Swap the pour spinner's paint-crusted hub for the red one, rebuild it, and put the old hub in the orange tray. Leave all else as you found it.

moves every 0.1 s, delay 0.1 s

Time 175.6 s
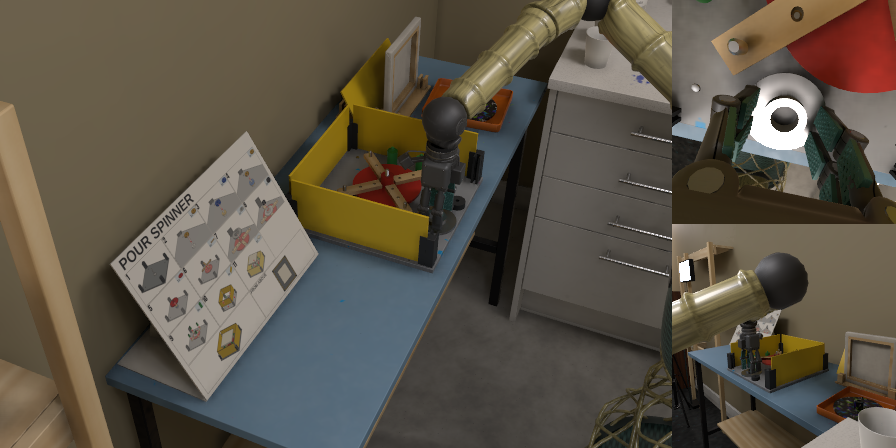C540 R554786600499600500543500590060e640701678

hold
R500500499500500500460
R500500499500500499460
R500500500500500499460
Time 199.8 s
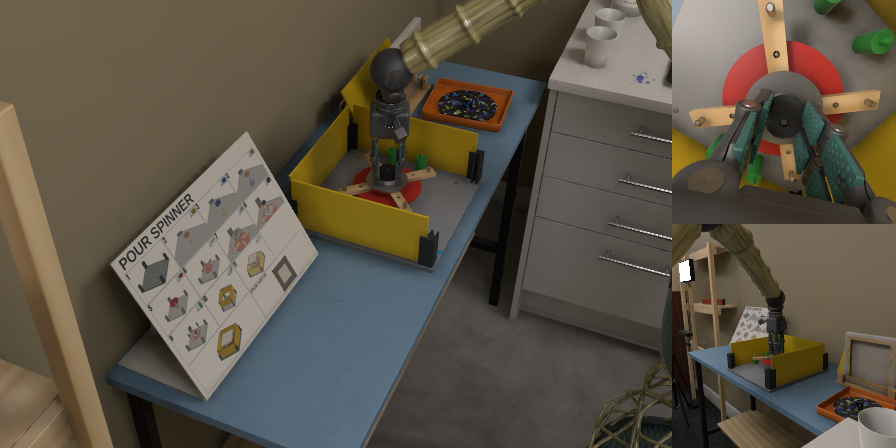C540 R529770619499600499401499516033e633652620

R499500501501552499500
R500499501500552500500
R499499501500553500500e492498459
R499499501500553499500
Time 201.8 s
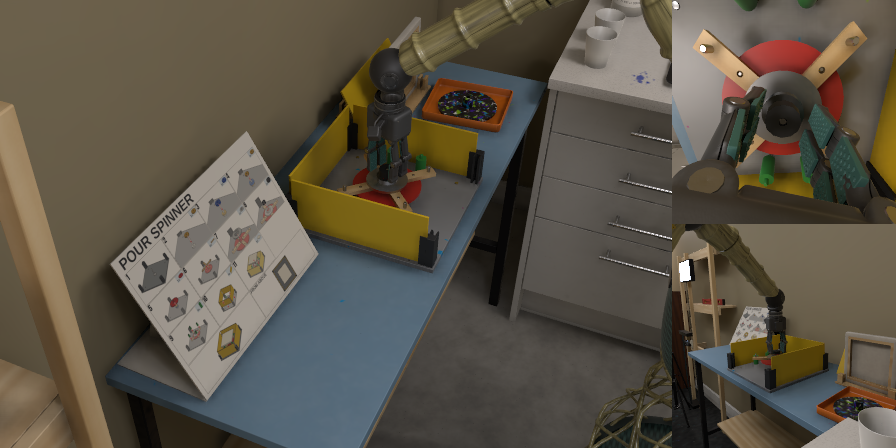C540 R528769619499600500423499563048e631650606

R500500499500446500500
R501500501499446499500
R500501500500445499500e504515540
R499500499500445500500
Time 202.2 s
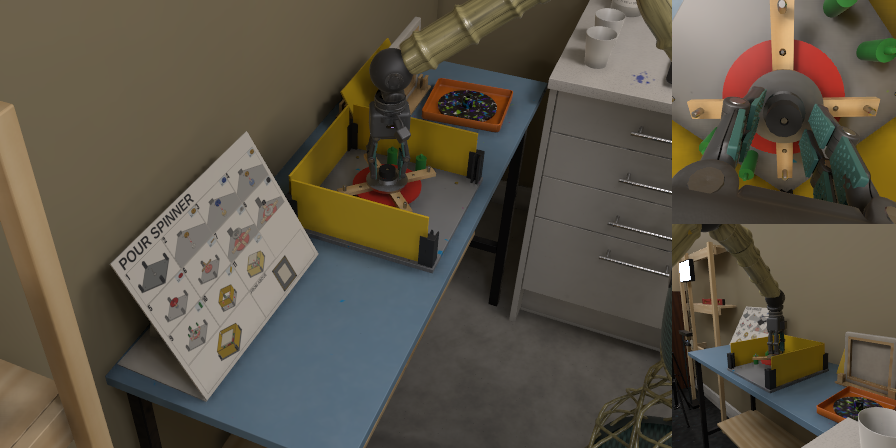C540 R529770619500600500401500487048e634654624

R500500499500446500500
R501500500500446500500e504519535
R500500499500446500500
R500500500499445500500
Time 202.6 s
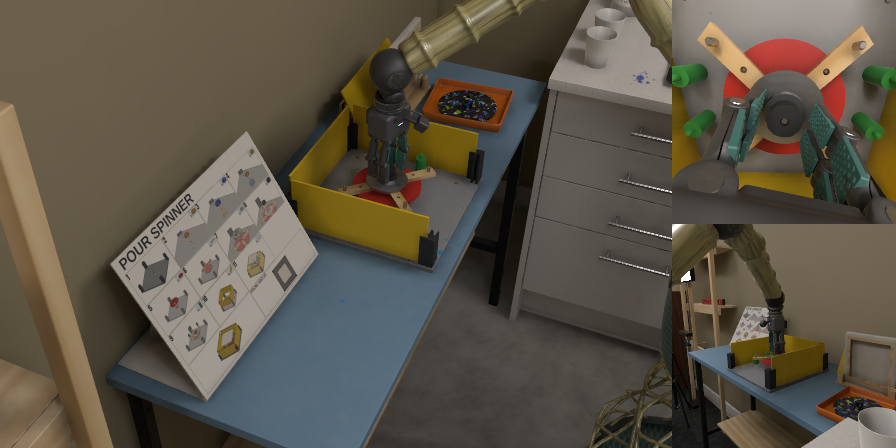C540 R528770619499600500442500418048e635661639

R500500499500445499500e501522529
R500500499500445500500
R500500500500445500500
R500500500500445500500e500522523
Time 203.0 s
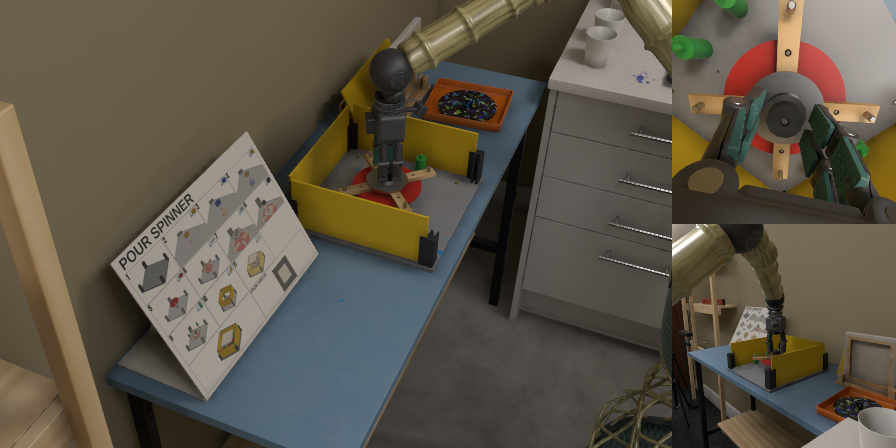C540 R528769619499600500520500402048e636670652

R500500499500445500500
R500501500500446500500e499521519
R500500499500445500500
R500500499500446500500e499521516
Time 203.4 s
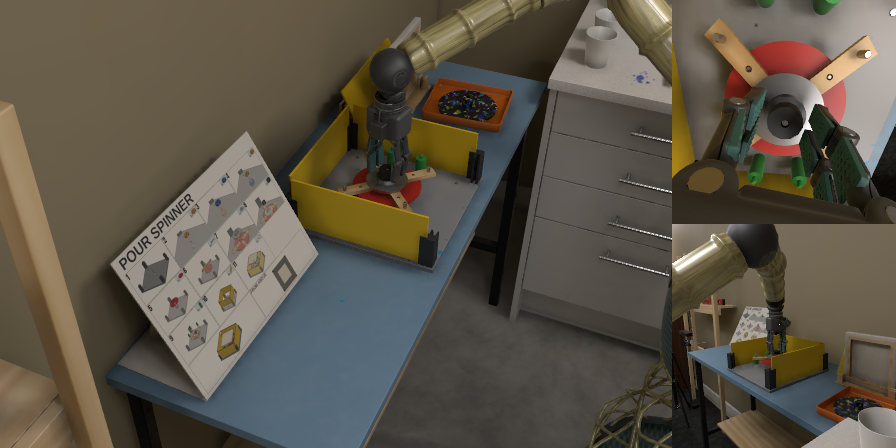C540 R528770619499600500586501449048e636679661

R500500499500446500500
R500501500500445500500e499520513
R500500500500445500500
R500500499500448500500e499517511
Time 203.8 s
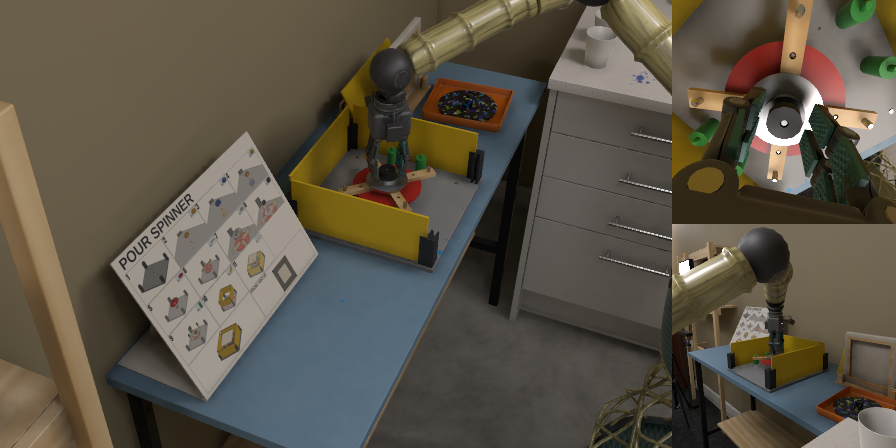C540 R528770619499600500596501528048e636688667

R500499499500466500500
R500500499500487500500
hold
hold
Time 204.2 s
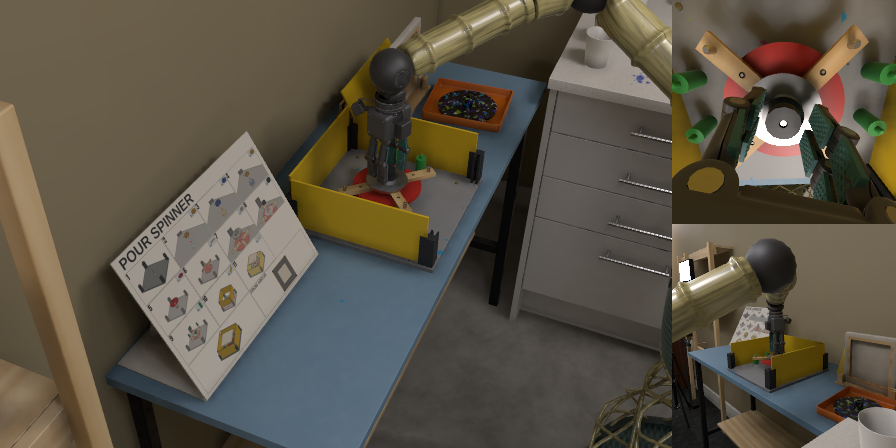C540 R528770619499600500570501571048e636692670

R500500500500500500460
R500500500500500500460
R501500500500500500460
R501500500500500500466
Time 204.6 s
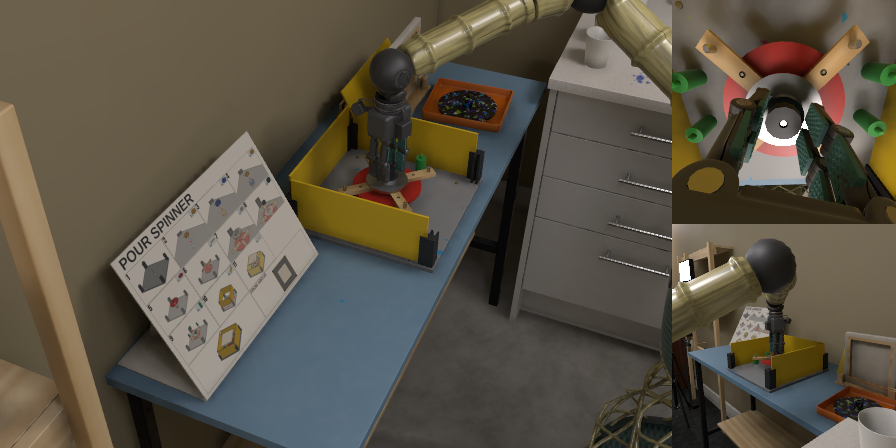C540 R528770619499600500570501572034e636692670

R500500500500501500500
R500500500500508499500
R500500500500516500500
R500500500500531500500e501492495
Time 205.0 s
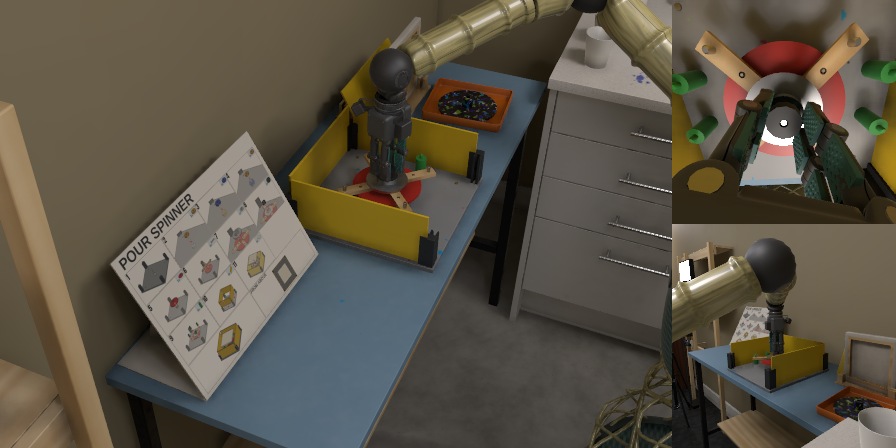C540 R528770619499600500573501568033e636692669

R500500500501545500500
R500500500501552500500e501484489
R500500500500553500500
R500500500500553500500
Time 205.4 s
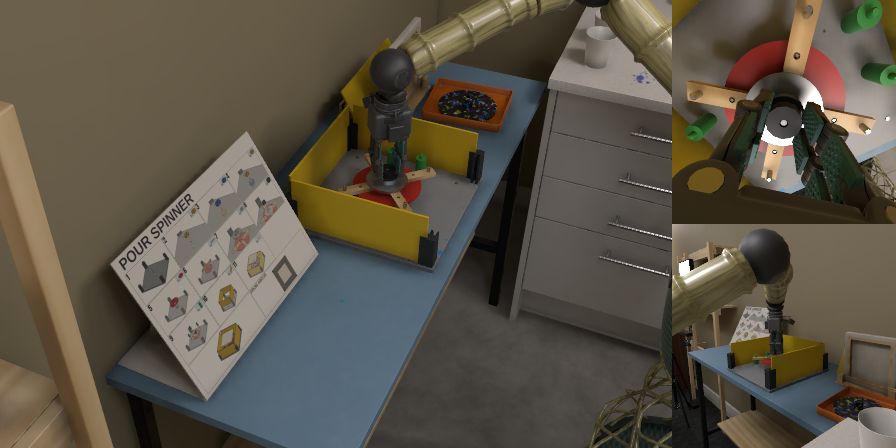C540 R528770619499600500599501515033e636687666

R500500500500553499500e500481485
R500500500501553499500
R500500500501552500500e500481483
R500500500500553500500
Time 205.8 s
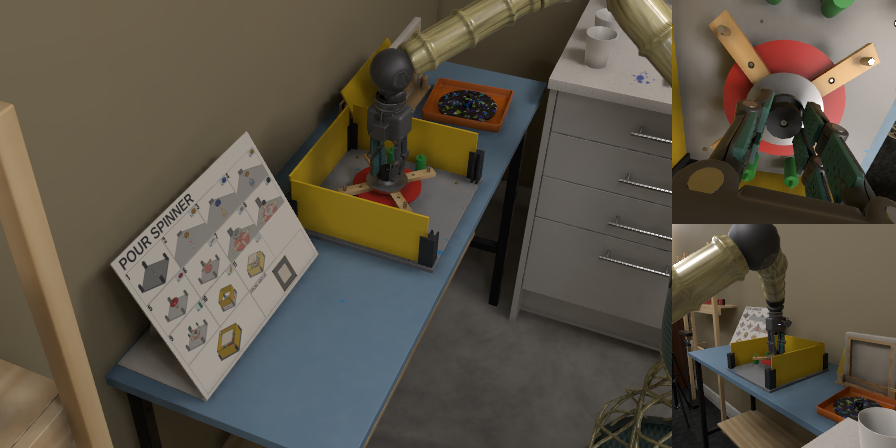C540 R529770619499600500580500440033e637678660

R500500500500553499500
R500500500501553499500e498480477
R499500500501552500500
R500500501500553500500
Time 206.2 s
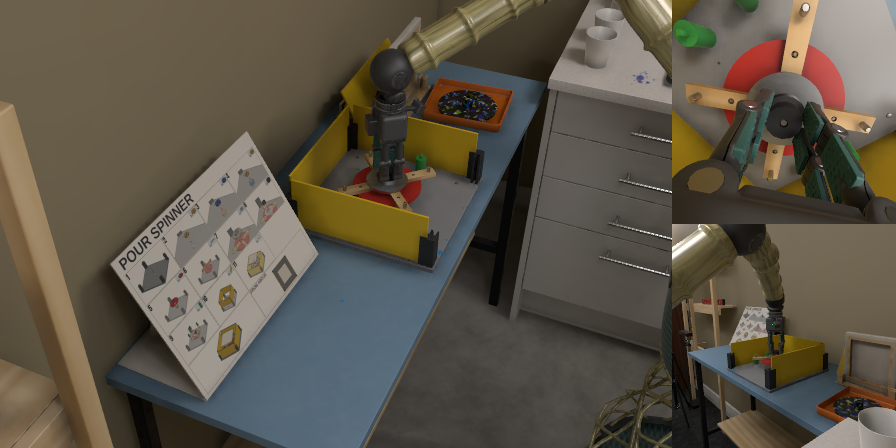C540 R529770619499600500513500401033e636670651

R500500501500553500500e498480472
R500500501501554500500
R500500501501553500500e497482469
R499499501500553499500
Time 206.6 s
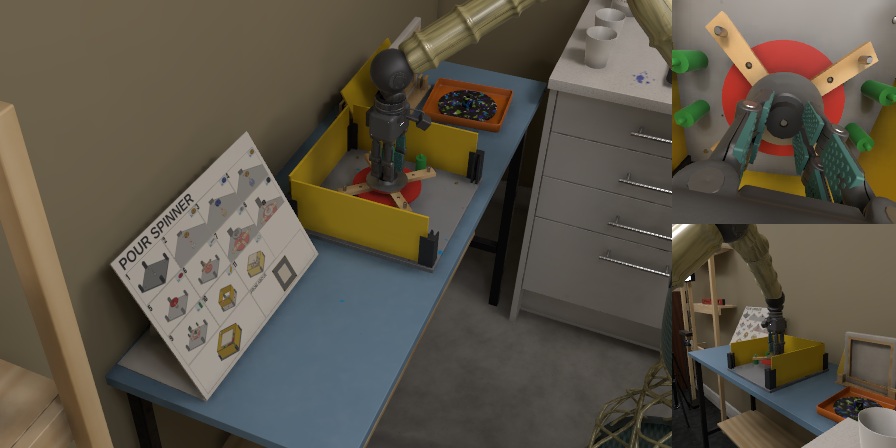C540 R529770619499600500438499422033e636661639

R500499501500553500500
R500499501501553500500e495484462
R500499501501553499500
R500499501501553499500
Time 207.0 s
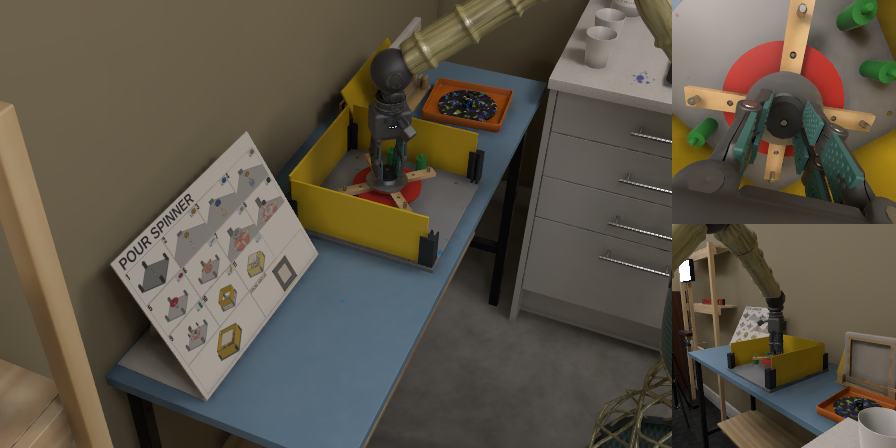C540 R529770619499600499401499490033e634654625

R500499501501553499500e493491458
R500499501501553499500
R500499501501553499500e492495458
R500499501501553499500
